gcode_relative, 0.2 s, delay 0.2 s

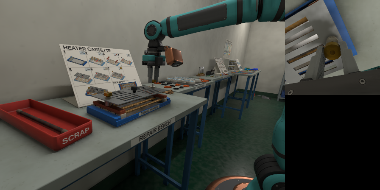R 490 341 111, 0 -1 -100, 24 -97 1, 27. Camera -136 673 217, 89 -39 -25, -40 -92 3

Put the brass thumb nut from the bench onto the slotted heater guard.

G91 G1 X0.0 Y0.4 Z-0.2 A0.0 B0.0 C0.0 S0.0
